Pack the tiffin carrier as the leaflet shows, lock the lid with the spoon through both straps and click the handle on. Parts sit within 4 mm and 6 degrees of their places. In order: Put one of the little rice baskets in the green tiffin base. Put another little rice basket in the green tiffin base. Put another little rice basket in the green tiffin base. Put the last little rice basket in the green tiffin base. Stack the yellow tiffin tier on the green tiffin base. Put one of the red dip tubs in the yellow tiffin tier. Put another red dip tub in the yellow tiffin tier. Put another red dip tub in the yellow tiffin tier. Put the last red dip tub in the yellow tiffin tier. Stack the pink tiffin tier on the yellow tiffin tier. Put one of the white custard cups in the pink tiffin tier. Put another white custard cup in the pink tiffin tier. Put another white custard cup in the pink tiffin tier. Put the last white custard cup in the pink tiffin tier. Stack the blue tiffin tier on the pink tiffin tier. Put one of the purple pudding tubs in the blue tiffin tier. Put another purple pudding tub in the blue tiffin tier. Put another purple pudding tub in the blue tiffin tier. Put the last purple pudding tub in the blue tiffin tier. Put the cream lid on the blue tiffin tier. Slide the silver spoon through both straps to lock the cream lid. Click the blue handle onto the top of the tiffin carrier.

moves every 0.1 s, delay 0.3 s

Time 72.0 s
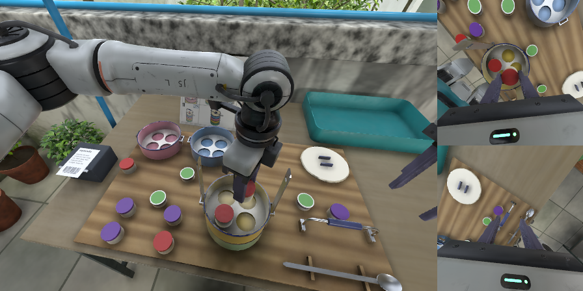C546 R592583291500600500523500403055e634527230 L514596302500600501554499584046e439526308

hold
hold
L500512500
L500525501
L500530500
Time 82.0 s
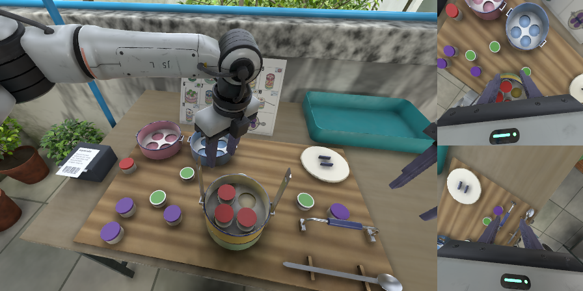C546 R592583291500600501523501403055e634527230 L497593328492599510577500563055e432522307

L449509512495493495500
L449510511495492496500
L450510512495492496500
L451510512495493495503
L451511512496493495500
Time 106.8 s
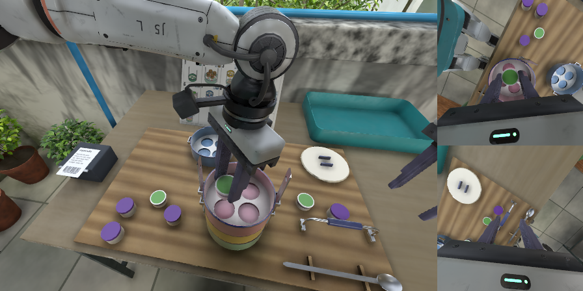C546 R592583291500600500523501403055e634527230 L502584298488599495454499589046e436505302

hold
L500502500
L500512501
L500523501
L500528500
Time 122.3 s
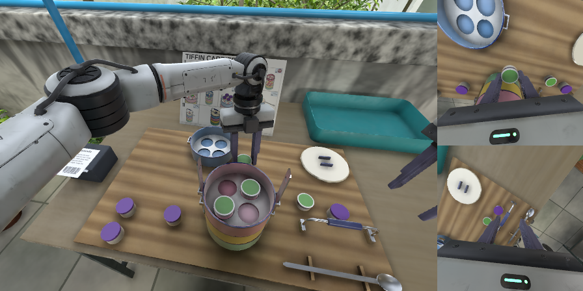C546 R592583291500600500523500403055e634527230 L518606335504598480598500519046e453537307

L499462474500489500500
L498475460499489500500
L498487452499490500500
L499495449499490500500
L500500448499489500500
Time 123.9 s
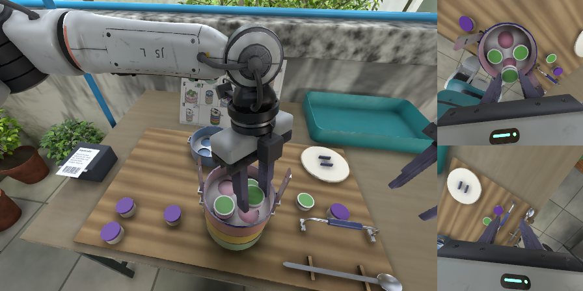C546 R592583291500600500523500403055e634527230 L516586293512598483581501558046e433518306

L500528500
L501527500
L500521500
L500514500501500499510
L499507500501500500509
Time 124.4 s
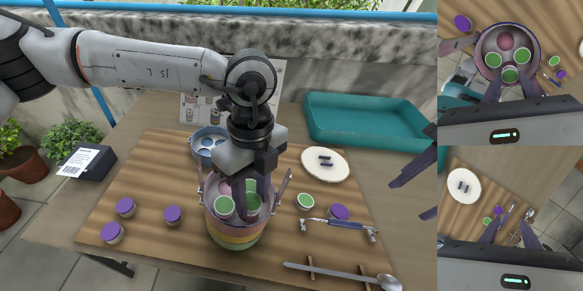C546 R592583291500600500523500403055e634527230 L516594293512598482582501558046e434522307

L500502500500500500500
hold
hold
hold
hold
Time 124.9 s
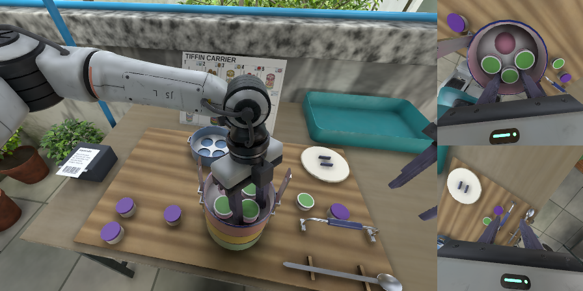C546 R592583291500600501523501403055e634527230 L516601293512598483582500558056e434526308

hold
R494507505499501500500 L500488500
R486515511499501501503 L499476500
R479523517499503503500 L497469499
R474528520499506505505 L493468496
R471531522500508507500 L480474488
R470531523500508507500e491502525 L465482480501500501500e469485492
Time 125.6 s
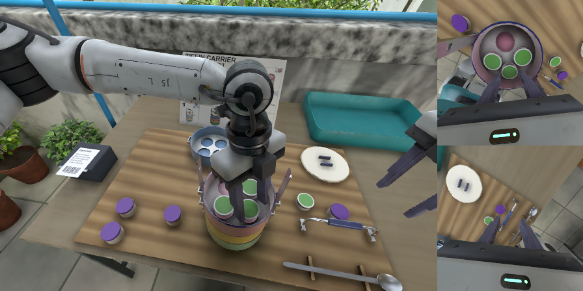C546 R588588295499600499521500402055e633526234 L516594293512598483582500558055e433524307

R470532522500508507500 L456490477502500502500e463488490
R471532522500508507500 L453495479502500502500e460493488
R473534521501507507500 L450498490502501503500e456496485
R476534520501507506500 L448499502503501503500
R483528515501505504500 L448500512503500503500
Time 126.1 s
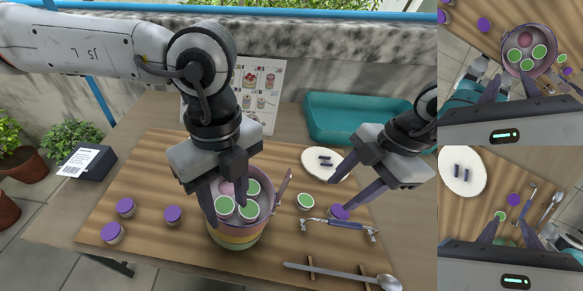C546 R572605306487599498507499400060e628528249 L500584285511598486581499558055e420516304

R489521509 L449500519503500503500
R495511504501500501500 L450500523502500504500
R499503501 L451501526503500504500
L452501529503500503500e470508473
L453501530503500503500e473506473
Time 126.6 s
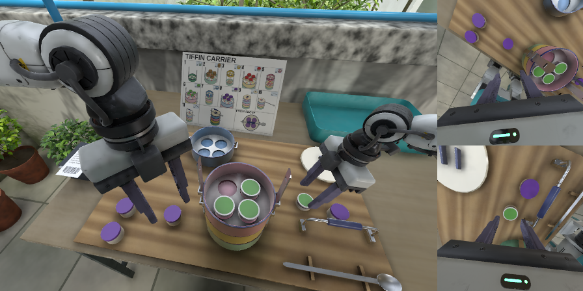C546 R562619314480598500499499400060e623534259 L475583288508599491582498558055e395518293

L454500531504500503500
L455500532504500504500
L456501533
L458501533502500503500
L465501527
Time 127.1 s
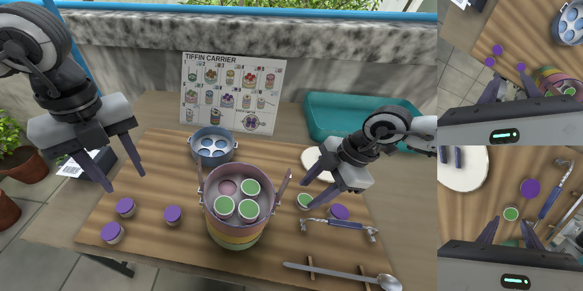C546 R562620314479598500499500400060e623534259 L447583305503600498582499558055e378523278

L475500519
L487500511
hold
hold
hold
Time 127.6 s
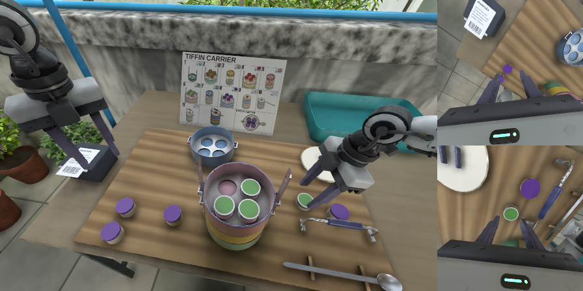C546 R562620314479598500499500400060e623534259 L430583318501600499582500558055e372526271

R500506500
R500513500
R500517499 L500500500
R500517500
R501516500
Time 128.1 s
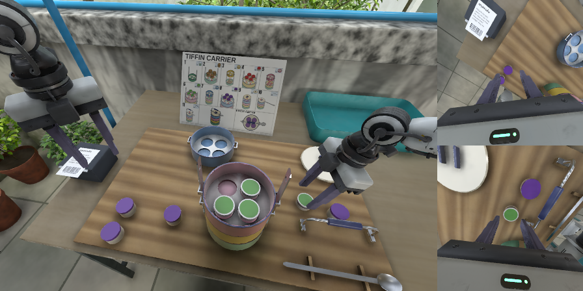C546 R562622314479598500499500400060e623534259 L429583319500600500582500558055e372526271

R501513500
R500507500
hold
hold
R500500500500500500482
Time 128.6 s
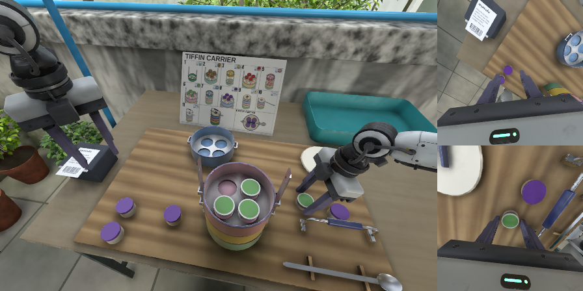C546 R562630314479598500499500400060e622538260 L429583319500600500582500558055e372526271

hold
hold
hold
hold
hold
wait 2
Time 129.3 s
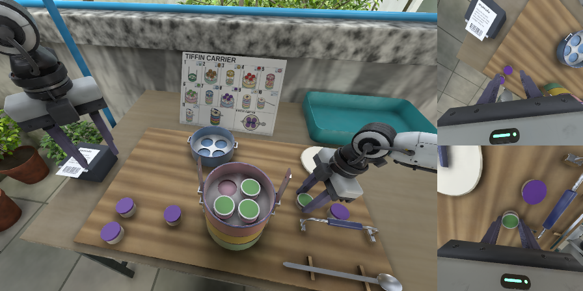C546 R562630314479598500499500400047e622538260 L429583319500600500582500558055e372526271

R500488500
R499475500500501500500
R495462502500503500500
R490455503500506500500e500480499
R484455504500510500500e496479504
R479460506499514500500e493481508
R476463507499517500500
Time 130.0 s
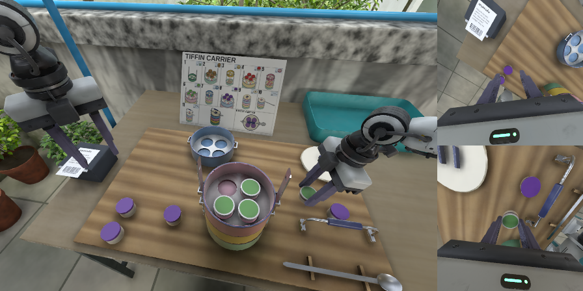C546 R561618315479598501496500400047e623535259 L429583319500600500582500558055e372526271

R474465507500517500500
R471467507500517500500
R470469507500517500500
R467471505500518501500
R465474502500518501500
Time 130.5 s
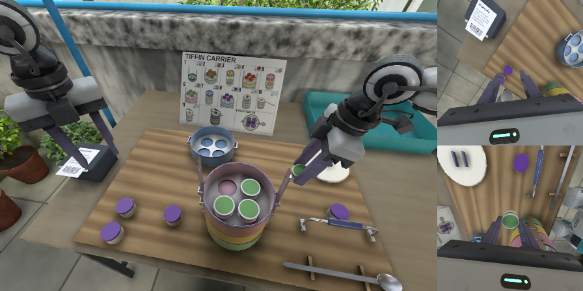C546 R548596318481598507467500405047e619524264 L429583319500600500582500558055e372526271

R462478499500517500500e474478516
R461483496500517500500e471478516
R459489493501517501500e470481515
R458495490501517501500 L500500500
R458502487500516500500
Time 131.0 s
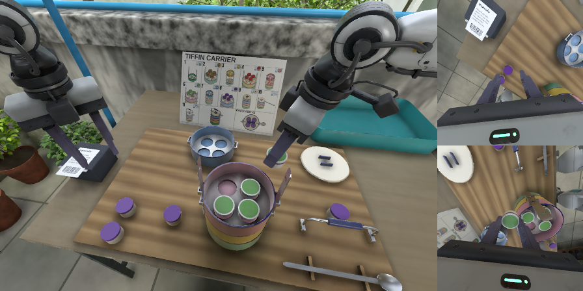C546 R529582319484598512438500421047e607513273 L429583319500600500582500558055e372526271

R459507486500513501500
R469513489500507501500
R482516493
R492510497
R498503499
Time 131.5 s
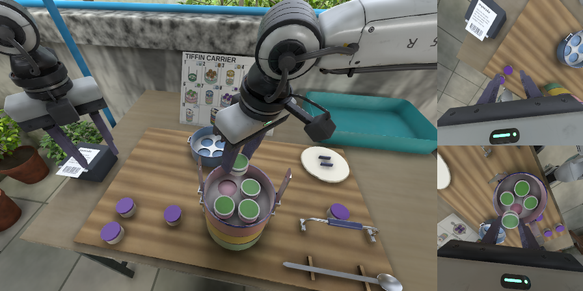C546 R507582313488598517419500442047e588505281 L429583319500600500582500558055e372526271

hold
hold
R500512501
R501524500
R501529500
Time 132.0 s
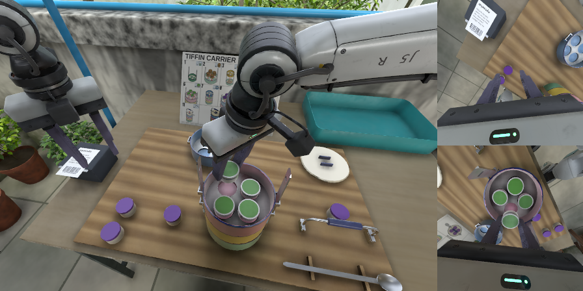C546 R503586312487598517419500442047e584507284 L429583319500600500582500558055e372526271

R500527500
R499521500
R500514500500501500510
R500506499500501500509e498498500
R500501499500500500500e497498500
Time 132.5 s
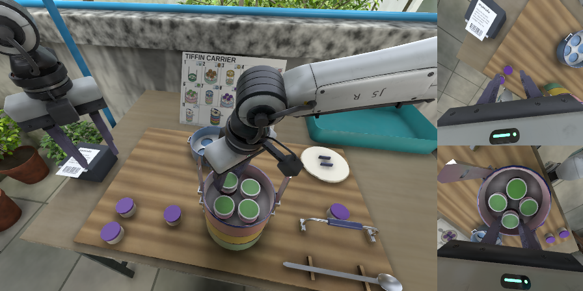C546 R504599312488598517419500442047e583512286 L429583319500600500582500558055e372526271

R500500500e500499500
hold
hold
hold
hold
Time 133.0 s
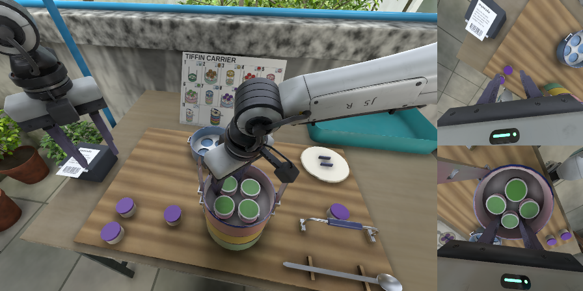C546 R503601312488598517418500442056e582513287 L429583319500600500582500558055e372526271

hold
R500489500 L510505505
R501477500 L521511511500498500494
R503470502 L531516516500493500500e519496526
R507469504 L537519519500487500484e524497530
R520474512 L539520520500484500500e528499531
R534482519499500499500 L539520520501483499475
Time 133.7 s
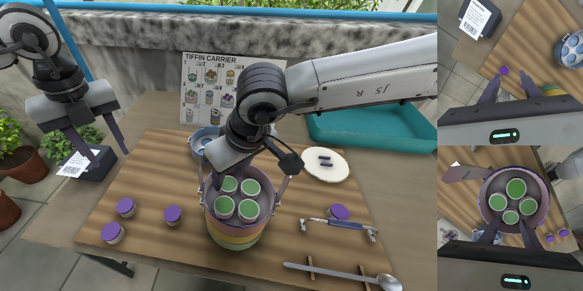C546 R504595312488598517418500442056e583511286 L435587322500600500580500560055e375526275

R542489523497500498500 L539519520501482499500
R545494521497500498500 L538520519501482500497
R549498512497500498500 L537520520501482500500
R552499501497500497500 L538520520501482499500
R552500491497500497500e531501476 L538519519501482499500
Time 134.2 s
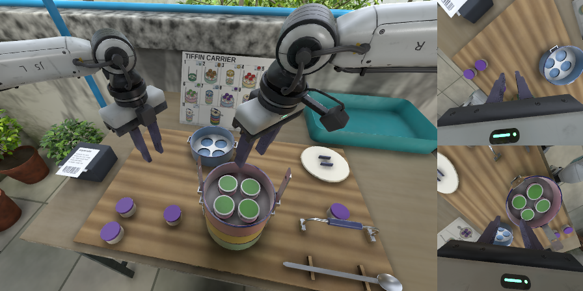C546 R520583321489598515418499442056e593508280 L456597333500600499558501582026e391526292

R550500485497500497500 L538519519500483500500
R550499480496500497500 L539520520501484500500
R549499478496500497500 L538520520501486499500
R547500475496500497500 L531516517501492499500
R546500473496500497500 L523512512501497499500
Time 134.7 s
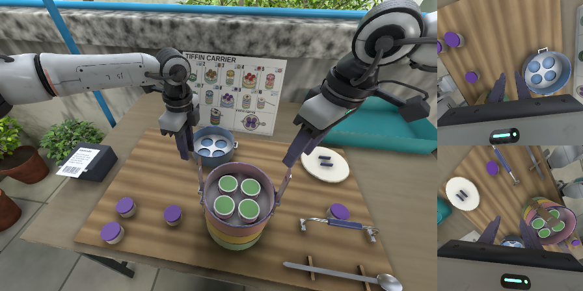C546 R547583318493599509418500442056e610511268 L477608344499600499528501596026e412530304

R546500473497501497500 L512506507
R546500472497501497500e520509463
R544500471496500497500
R542500471
R535500477
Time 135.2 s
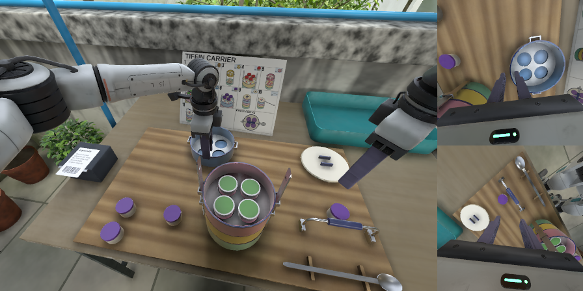C546 R571583305497600504418500442056e626517249 L490615350500600499517501599026e429536308

R524500484499500499500
R512500492 L500500500
hold
hold
R500500500
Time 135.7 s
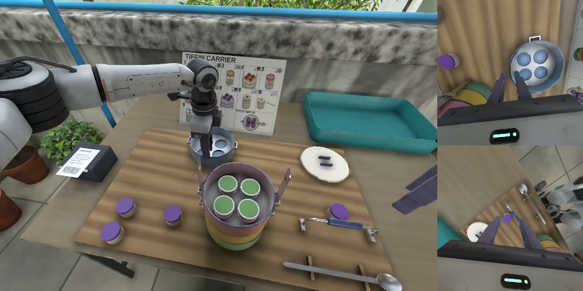C546 R591583291499600500418500442056e633524230 L490615350501600500517500599026e428536308

L500501500
L500507500
L500513500
L500517500
L500518501
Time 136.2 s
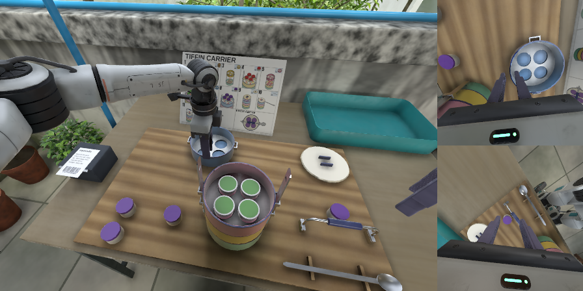C546 R592583291500600500418500442056e634525229 L490615350501600500517500599026e428536308

L500517500
L500514500
L500507500
hold
hold
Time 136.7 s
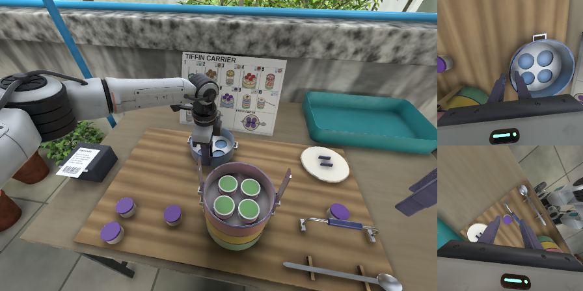C546 R592583291500600500418500442056e634525229 L490624350500600500517500599026e429540308

L500500500500500500474
hold
hold
hold
hold
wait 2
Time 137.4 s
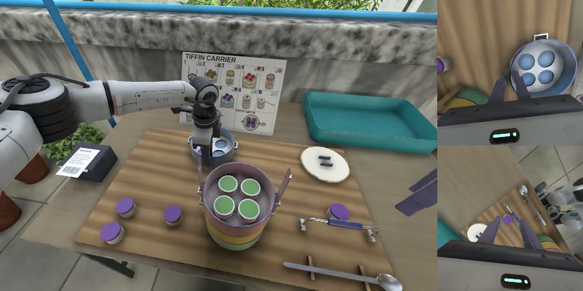C546 R592583291500600500418500442056e634525229 L490626350500600500517500599024e430541308

hold
L500489500
L501477499
L505463496
L508456489e498472500
L512452484e499471499
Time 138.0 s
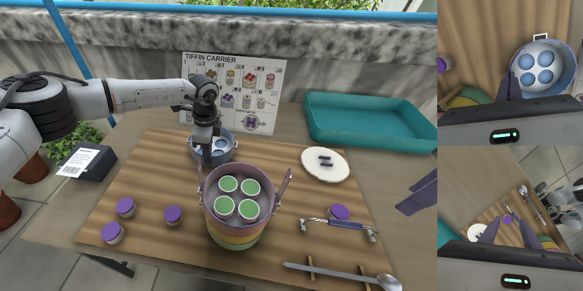C546 R592583291500600500418500442056e634525229 L490623350500600499517501599003e430541308

L514452480
L515453478
L516454477
L517454477
L517454476
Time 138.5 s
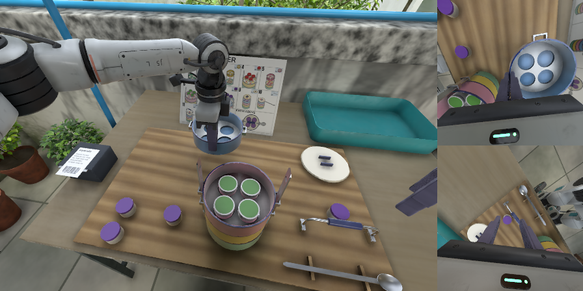C546 R592583291500600500418500442056e634525229 L495598342500600500517500599003e429527307

L516455475
L515456473
L514457470
L513459468
L511463463
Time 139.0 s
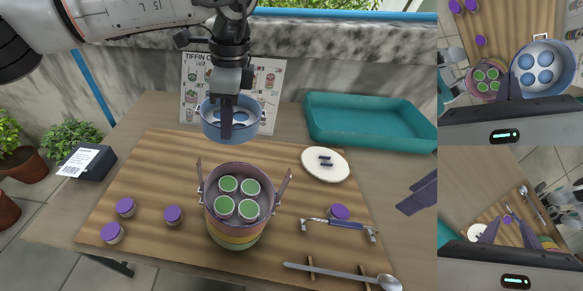C546 R592583291500600500418500442056e634525229 L504573328500600500517500599003e433515305

L508468459e503477490
L503477454e498480491
L498487450e494485492
L494498449e491490494
L492506451e492493496
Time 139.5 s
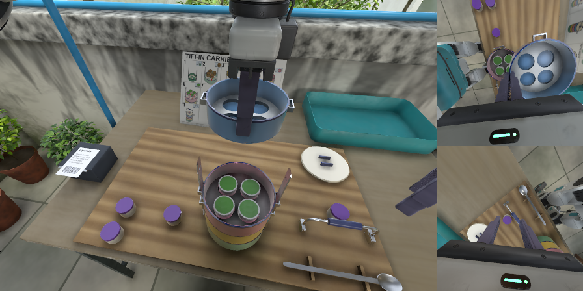C546 R592583291500600500418500442056e634525229 L510554308500600500517500599003e436502301

L494512464
R500500500 L496516478
L498511491
L500504498
hold
